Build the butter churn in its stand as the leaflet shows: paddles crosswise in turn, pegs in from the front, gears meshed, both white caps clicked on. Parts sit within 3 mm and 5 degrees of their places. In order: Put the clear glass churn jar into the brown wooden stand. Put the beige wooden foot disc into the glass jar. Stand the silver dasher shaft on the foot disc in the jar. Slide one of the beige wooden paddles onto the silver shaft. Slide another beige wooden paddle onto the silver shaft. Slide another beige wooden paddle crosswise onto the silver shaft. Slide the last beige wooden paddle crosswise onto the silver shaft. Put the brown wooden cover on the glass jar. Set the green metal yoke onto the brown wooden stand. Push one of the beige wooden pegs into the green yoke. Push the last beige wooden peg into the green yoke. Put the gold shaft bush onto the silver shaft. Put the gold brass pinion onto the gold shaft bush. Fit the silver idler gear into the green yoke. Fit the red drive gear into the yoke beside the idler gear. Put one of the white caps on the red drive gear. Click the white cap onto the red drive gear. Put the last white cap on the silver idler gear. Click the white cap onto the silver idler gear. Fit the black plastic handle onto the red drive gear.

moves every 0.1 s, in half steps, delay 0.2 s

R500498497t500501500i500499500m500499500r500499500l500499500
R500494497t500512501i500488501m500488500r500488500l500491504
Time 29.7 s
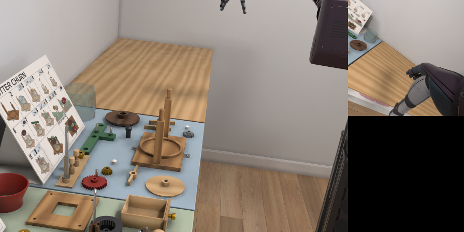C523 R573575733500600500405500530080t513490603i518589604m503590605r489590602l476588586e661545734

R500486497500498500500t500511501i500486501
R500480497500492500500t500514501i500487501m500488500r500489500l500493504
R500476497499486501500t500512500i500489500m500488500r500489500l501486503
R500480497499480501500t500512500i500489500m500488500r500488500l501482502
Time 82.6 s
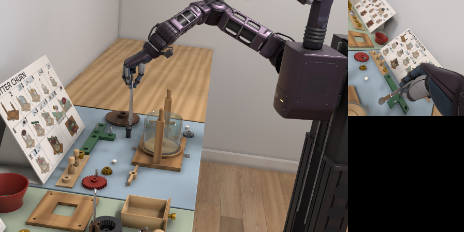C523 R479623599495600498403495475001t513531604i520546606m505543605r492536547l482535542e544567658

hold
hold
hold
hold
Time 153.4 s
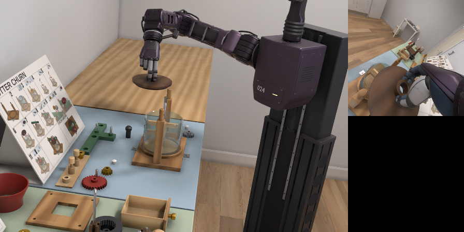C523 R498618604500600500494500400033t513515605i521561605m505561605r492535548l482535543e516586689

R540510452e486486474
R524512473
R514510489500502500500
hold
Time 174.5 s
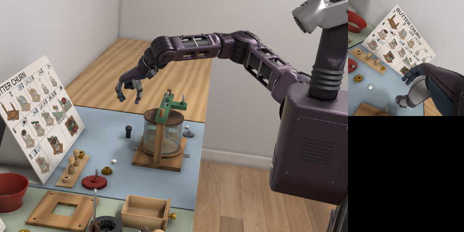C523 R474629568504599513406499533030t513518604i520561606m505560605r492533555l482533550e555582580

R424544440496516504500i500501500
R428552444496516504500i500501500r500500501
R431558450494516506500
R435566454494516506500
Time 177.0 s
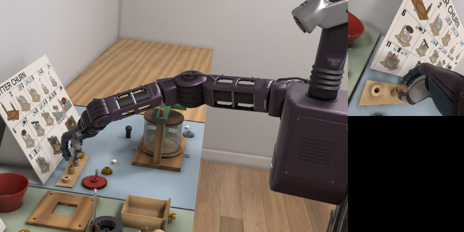C523 R440668544500600502419499558014t513525605i520552606m505552605r492534556l482533550e523605545

Rt500504499i500498499m500498499r500500499
Rt501511497i499497498m500497498r500500498l500500499
Rt501518494i499496497m500495496r500500497l500500498
Rt501516495i499494498l501500498e503522503
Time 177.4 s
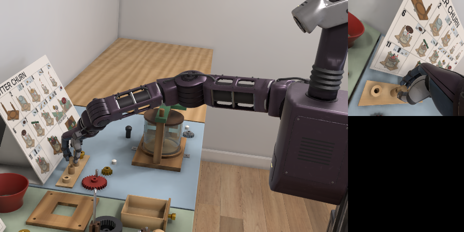C523 R440667544500600502419499558012t513525605i520549605m505550605r492534555l482533550e523605545

Ri499492498m500493497r500500498l501500498e508536506
Rm500492497r500500498l501500498e508540503
Ri498492497r500500498e508536500
Rr500500498l500500498e507536496
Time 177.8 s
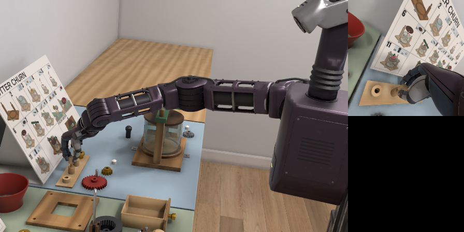C523 R440667544501600502419499558010t513527604i520550606m505550605r492534552l483533547e524611545

Re507536493
Rr500500498l500500498e506536489
Re504534487
Re504532484
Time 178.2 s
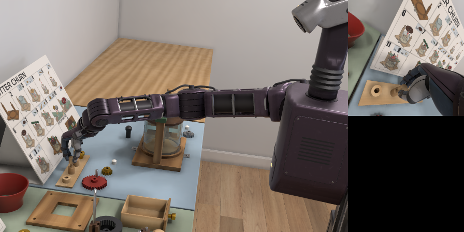C523 R440667544501600502419499558010t513527604i520550605m505550605r492533550l482533545e526618544

R500496497r500501498l500501499e503528483
R501488499e501512493
R504474499501500501500e503496509
R511454509501502507500e512492533
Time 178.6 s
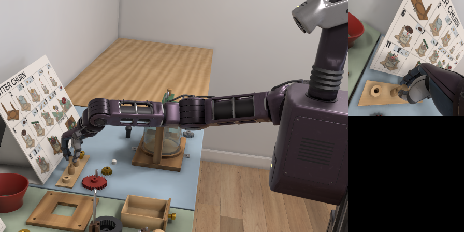C523 R440667544501600502419499558010t513527604i520550605m505550605r492534548l482534544e526623542

R520438517500502514500
R534428534498502521500r499501499l500501499
R546426547500502528500
R556428557500504534500
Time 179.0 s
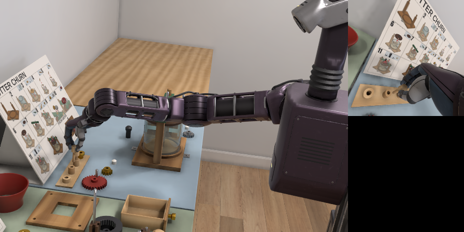C523 R443655548491600502420492559010t513527604i520550605m505550605r492534548l482534543e532623552

R559434563498506535500
R561440569498506538500
R563446570498504538500
R564448574498504538500
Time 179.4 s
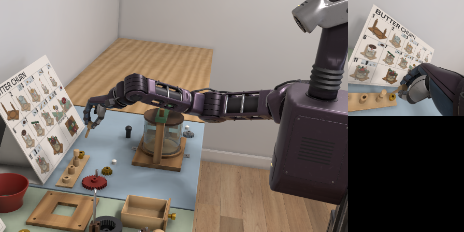C523 R455641561466594502427472562010t513527604i520550605m505550605r491535547l482535543e548626570

R564448574498504538500
R564452571498504538500
R567456563498506538500
R573466546498506538500
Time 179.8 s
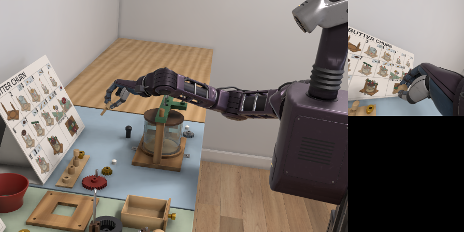C523 R467630577441581502439454565010t513527604i520550605m505550605r491535547l482535543e569627581

R578478525500506540500
R583494502500504537500
R589504485500504537500
R594510476498506538500e602510493
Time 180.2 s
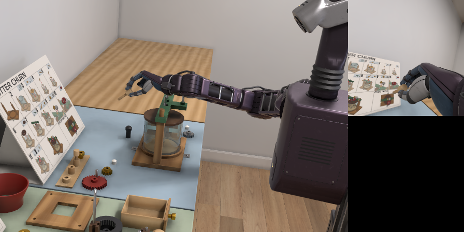C523 R483624584422562505457440567010t513527604i520550605m505550605r491535547l482535543e590627586

R594512473500506540500e596518481
R594512473500504540500
R592514474497504540500
R594514476497506540500e597572422
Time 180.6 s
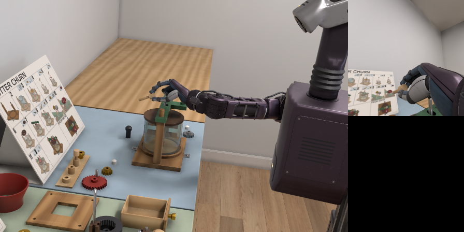C523 R502625579408538507476431569010t513527604i520550605m505550605r491535547l482535543e611630583

R594516476498508538500e593574403
R587520471500508537500e582570395
R571526470500506531500
R547536462498504524500
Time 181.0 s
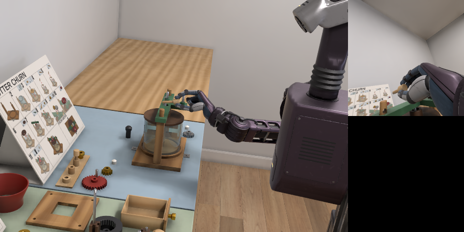C523 R521627573401512510498429570010t513527604i520550605m505550605r491535547l482535543e630644565

R522540462498504516500
R499538467
R483528477500500503500
R479514490
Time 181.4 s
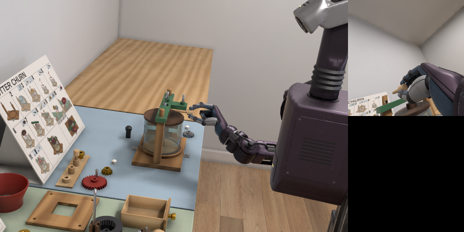C523 R527634566401500512508429570010t513527604i520550605m505550605r491535547l482535543e634652551

R479504498
R484502501
R490500498
R496500499
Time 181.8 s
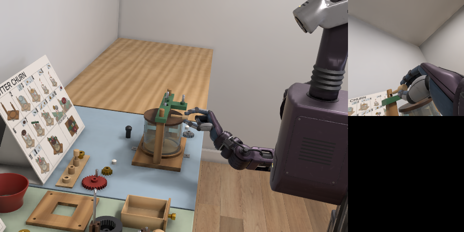C523 R524636565401500512509429570010t513527604i520550605m505550605r491535547l482535543e631655550

hold
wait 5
R497500497
R496502499
R496502499
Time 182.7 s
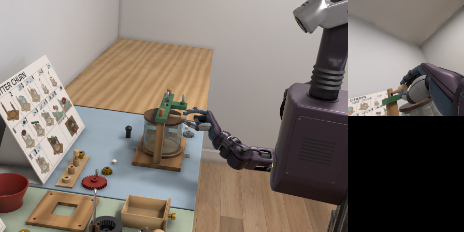C523 R523636565401500512508430570010t513527604i520550605m505550605r491535547l482535543e630656550

hold
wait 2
R496500501500502497500
R494498503500502494500
R491498503
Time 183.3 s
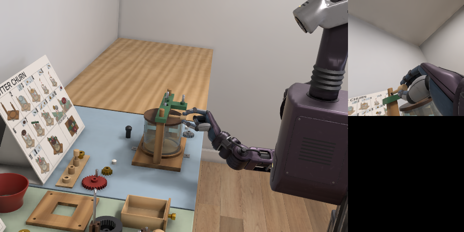C523 R523636566401500512508429570010t513527604i520550605m505550605r491535547l482535543e630656550

R489500500
R486500500
R486500500
R486500500
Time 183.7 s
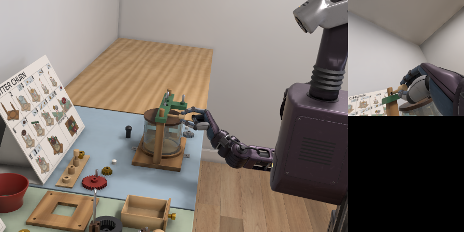C523 R521636566401502512507429570010t513527604i520550605m505550605r491535547l482535543e628657551

R487500498
R487500498
R489500500
R489500500
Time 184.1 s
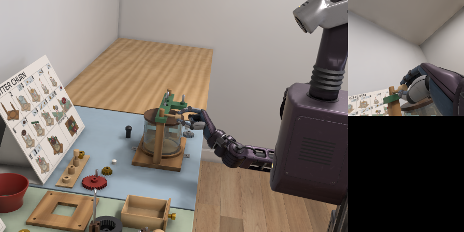C523 R519636567401502513507429570010t513527604i520550605m505550605r491535547l482535543e625658551

R487500498
R486500500
R486500500
R486500500
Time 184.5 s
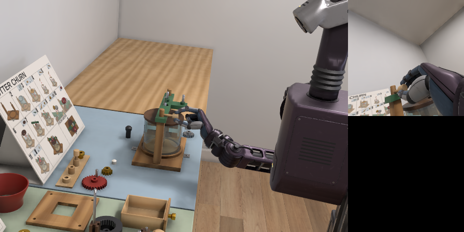C523 R516636567401502512507429570010t513527604i520550605m505550605r491535547l482535543e623659551

R489500500
R489500500
R489498500
hold
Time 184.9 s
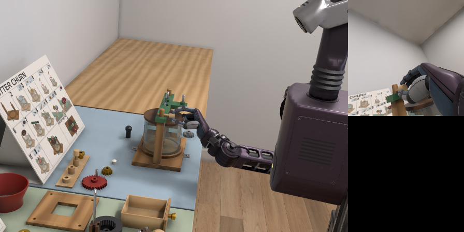C523 R514636567401502513507429570010t513527604i520550605m505550605r491535547l482535543e621660551

R496500499
hold
hold
Rt501510497i499495498m499494497r500501500
Rt500503499i500499499m500498499
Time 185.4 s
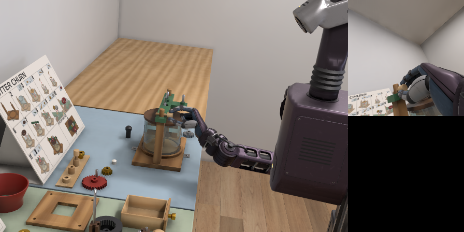C523 R513636567401502512507429570010t513527604i520550605m505550605r491535547l482535543e620660551

Rt500499500i500501500m500501500r500499500
Rt500497500i500503500m501504500r500499500
Rt500495500i500506500m500507500
Rt500492500i500509500m500509500r500499502l500499501
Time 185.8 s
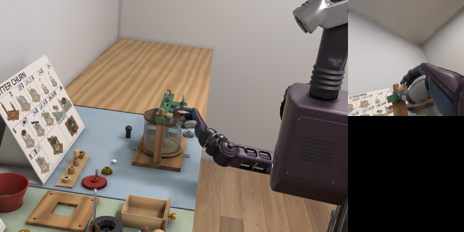C523 R513636567401502512507429570013t513525604i520551605m505551605r491535547l482535543e620660551

Rt499495500i500506500m500506500r500499505l500498504
Rt499498500l500499503
R501500496t500499500i500502500m500501500l501499505
R510500496t500499500m500501500r500501503
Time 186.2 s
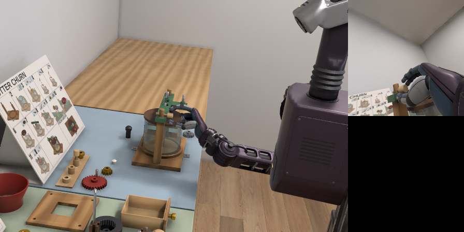C523 R512636567401502512507429570028t513519604i520559605m505560605r492533550l482533545e620660551

R523498497r500501503l501500503e523486506
R535490507e538476513
R542480520r500500502l500500501e545466517
R538470536500500497500e539458529
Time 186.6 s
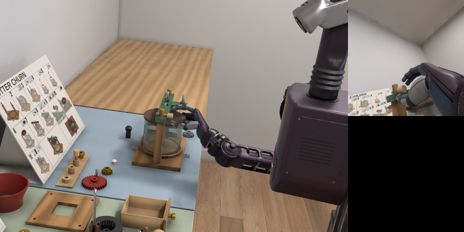C523 R516636567401502512507429570030t513518604i520561605m505561605r492534554l482533549e624658552

R521460544500500494500e526454541
R491454540503498489500e501452558
R462456526503494480500e474446576
R433462509505492470500e447436594
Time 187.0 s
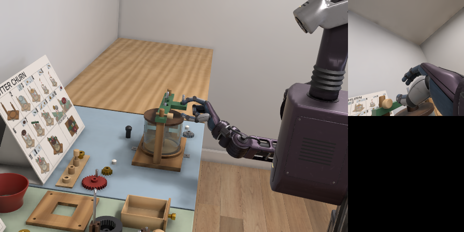C523 R522629575401505512505429570030t513518604i520561605m505561605r492534555l482533550e630648561

R418468493506492466500e423424598
R410470485506490463500e410416591
R411476483507490462500e407422571
R418486482507490462500
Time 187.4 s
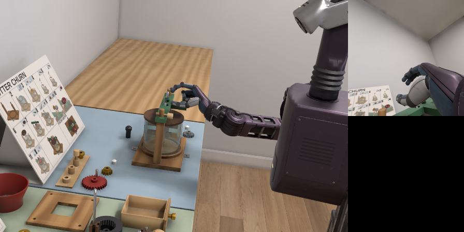C523 R508622577403525506486428568030t513518604i520561605m505561605r492534555l482533550e615634580

R425496481506492460500
R428508475506490460500
R430518471505488462500
R432524468506488463500
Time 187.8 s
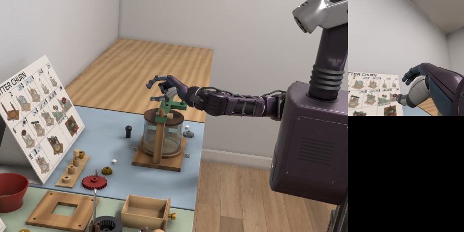C523 R492621573414550502462432563030t513518604i520561605m505561605r492534556l482533550e596627586

R431524467506488463500
R431524467506490463500
R430524465506490463500
R430526465507488462500
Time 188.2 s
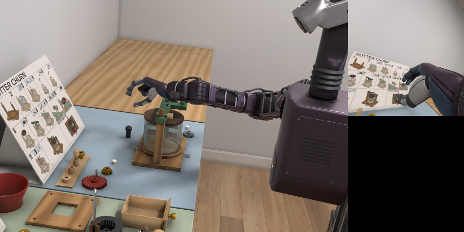C523 R478627568430571499440443556030t513518604i520561605m505561605r492534556l482533550e579628584

R430530468506488460500
R432540474506490463500
R434548475506490463500
R434556478506490463500
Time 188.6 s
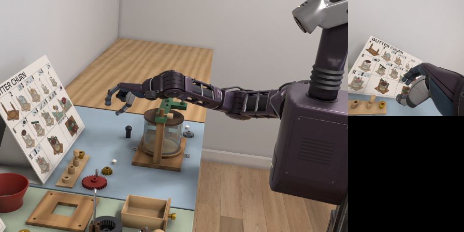C523 R464633562452588498423459549030t513518604i520561605m505561605r492534556l482533550e560626578

R434562481506490463500
R435566482507490465500
R438564482506490466500
R448560484506492472500
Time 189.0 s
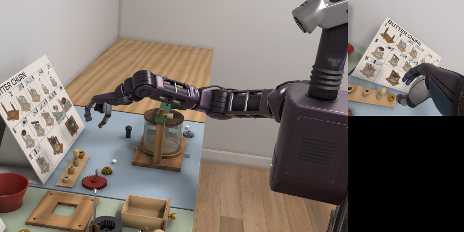C523 R451646558478598499411480541030t513518604i520561605m505561605r492534556l482533550e543623567

R459552487506494477500
R476536490504496487500
R489522494503498494500
R497512497
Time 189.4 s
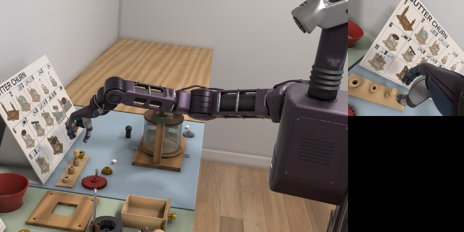C523 R442658556498600501406497535030t513518604i520561605m505561605r492534556l482533550e531620554

hold
hold
R501498496
hold
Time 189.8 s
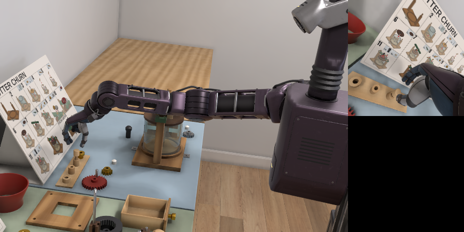C523 R441660556499600502406498535030t513518604i520561605m505561605r492534556l482533550e531620553

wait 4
R503498497
hold
hold
R501500499
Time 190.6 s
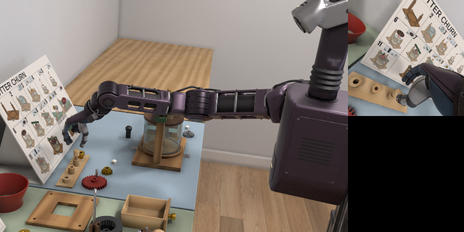C523 R441660556499600502406498535030t513518604i520561605m505561605r492534556l482533550e531620553

R503508500499500499500
R504518501497500497500
R504526501496500496500
R503530500t500504500i500496500m500495500
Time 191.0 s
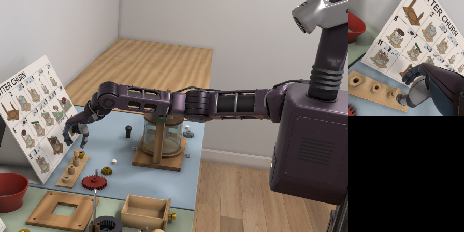C523 R441662556500600501406500535030t513518604i520561605m505561605r492534556l482533550e531621552

R501524499499500499500
R501514499t500504500i500495500m500495500
Rt500504500i500495500m500495500
Rt500504500i500495500m500495500
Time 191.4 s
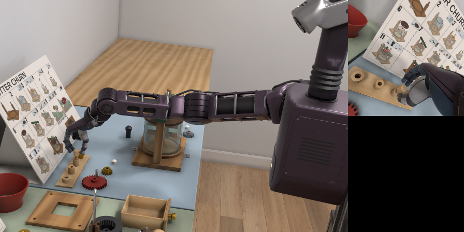C523 R441667556502600499406502535022t513522604i520557605m505556605r492534556l482533550e530622551

Ri500495500m500495500
Rt500503500i500495500m500495500
Rt500504500i500495500m500495500
Rt500501500i500499500m500499500
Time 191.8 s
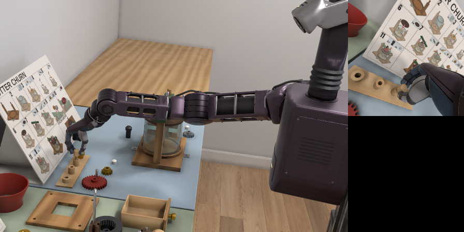C523 R441668556502600499406502535013t513525604i520551605m506550605r492534556l482533550e530622551

Rt500507498i499498499m500498498r500500499
R503494497t501513496i499495498m499495497r500500497l500500498
R503484497t501515495i499493498m499493497l501500498
R506466503501500504500i499493497
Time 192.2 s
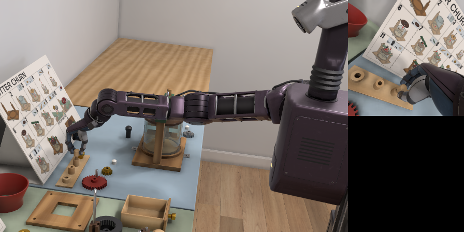C523 R441667556502600499406502535011t513526604i520551605m505550605r492534554l482533549e531622551

R511446509503498509500t501514496i498491497m500493497r500500498l501501498e518486538
R524430521505496514500r500500498
R535420533508494523500r500500498l500500498
R543418542511492528500
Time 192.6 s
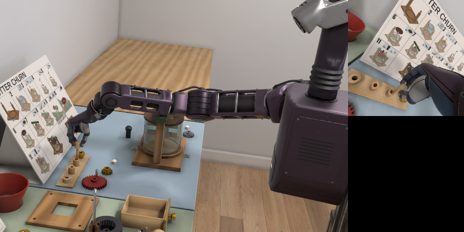C523 R443657559495600502406495533010t513527604i520550605m505549605r492534552l483534547e535620559

R549416547512492533500r500500498l500500498
R555420547514490534500
R556424546512490535500
R556430543512490535500r500501498l500501499
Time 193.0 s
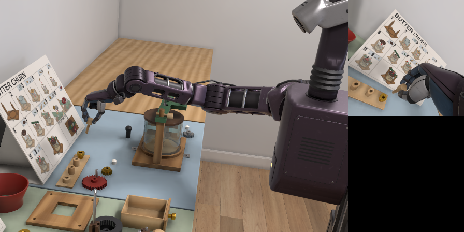C523 R452640569473596510408471526010t513527604i520550605m505549605r492534550l482533545e550620574

R556434540514490534500
R558438539514490534500
R559440537512490535500
R558446536512492535500
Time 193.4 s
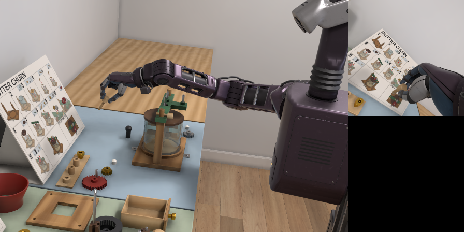C523 R463626578449584516417447516010t513527604i520550605m505549605r492535548l482534544e568619584

R556454535512492535500
R555466533512490535500
R553478529514490534500
R552486527515490536500
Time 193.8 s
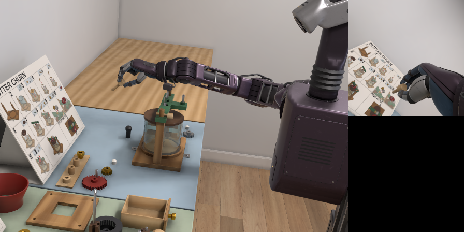C523 R475615586428567519433426506010t513527604i520550605m505549605r492535548l482534544e587617589

R549492525514490537500
R549494525512490535500
R551496529514492534500
R552494533512492535500
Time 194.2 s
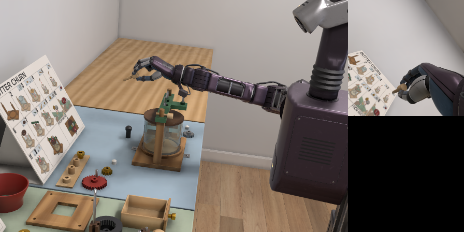C523 R485612591412544518454412493010t513527604i520550605m505549605r492535548l482534544e599626586

R552496533512494535500
R551498532512494535500
R551500532512492535500e489566452
R553508532511494531500e492554457
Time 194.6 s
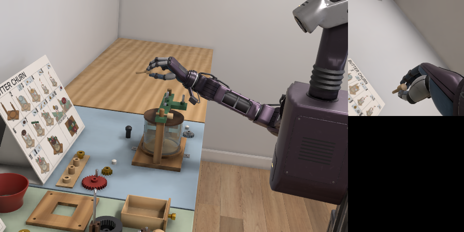C523 R496610598403519515478404482010t513527604i520550605m505549605r492535548l482534544e603642577

R558524530508496523500e502540465
R566540530504498516500
R573556532500498508500
R579568532
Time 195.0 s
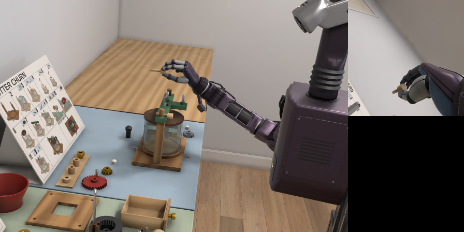C523 R508614604401502512495403474010t513527604i520550605m505549605r492535548l482534544e605651570

R579574532
R575572531
R566566528
R546552522
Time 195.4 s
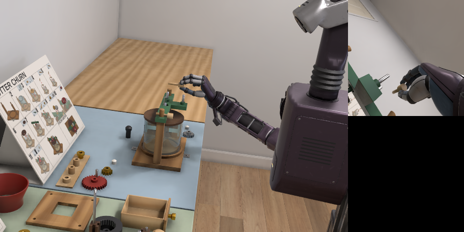C523 R525628611401500511497403474010t513527604i520550605m505549605r492535548l482534544e612653565

R524536516
R504522510
R489510506
R483502503
